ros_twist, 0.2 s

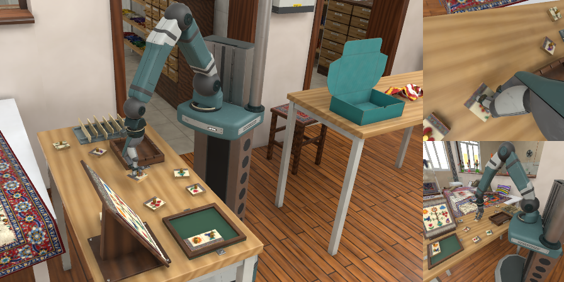R 482 20 68, 1 60 -80, -1 -80 -60, 0, tips 44 48 119, 20 43 118, 5 41 112. Base. Camera 1399 936 864, -74 -49 -46, -58 82 5

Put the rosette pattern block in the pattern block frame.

twist: {linear: {x: 0.064, y: 0.221, z: 0.061}, angular: {x: -0.01, y: 0.01, z: -0.19}}
gripper: {position: 0.000}
thumb: {thumb_x: 0.006, thumb_y: -0.004, thumb_z: 0.003}
index: {index_x: 0.000, index_y: 0.000, index_z: 0.000}
middle: {middle_x: 0.000, middle_y: 0.000, middle_z: 0.000}
cmd_vel: {linear: {x: 0.000, y: 0.000}, angular: {z: 0.00}}
